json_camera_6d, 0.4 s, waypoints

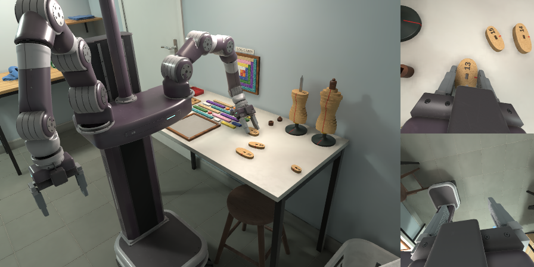R -359 176 770, 6 87 49, -74 37 -56, 94. L 269 -22 1502, 37 92 -15, -87 29 -39, 50. Base. Camera 1514, -6 -87 -49
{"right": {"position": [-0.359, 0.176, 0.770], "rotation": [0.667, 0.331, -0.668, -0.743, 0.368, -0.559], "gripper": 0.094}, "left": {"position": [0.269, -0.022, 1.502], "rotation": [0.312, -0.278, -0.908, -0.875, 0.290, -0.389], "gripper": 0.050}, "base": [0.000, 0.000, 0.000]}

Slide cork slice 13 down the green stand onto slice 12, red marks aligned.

{"right": {"position": [-0.359, 0.176, 0.770], "rotation": [0.667, 0.330, -0.668, -0.743, 0.368, -0.559], "gripper": 0.094}, "left": {"position": [0.271, -0.066, 1.476], "rotation": [0.312, -0.279, -0.908, -0.874, 0.290, -0.389], "gripper": 0.040}, "base": [0.000, 0.000, 0.000]}
